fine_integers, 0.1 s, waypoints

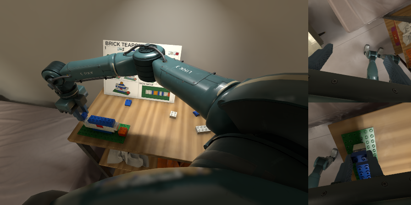R 561 -37 99, 0 0 -100, 63 -78 0, 31. L 452 363 297, 0 0 -100, 0 -100 0, 110. Base. Head -39 46. Camera 92 -51 545, 54 -44 -72, -63 -78 0
56133,-3687,9852,-29614,-10466,-5,3064,45213,36264,29710,31415,5,-5,11000,0,0,0,-6803,8050

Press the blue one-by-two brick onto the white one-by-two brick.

56086,-3813,8747,-29610,-10478,4,39,45212,36242,29646,31414,7,-5,11000,-23,-14,1,-6778,8049
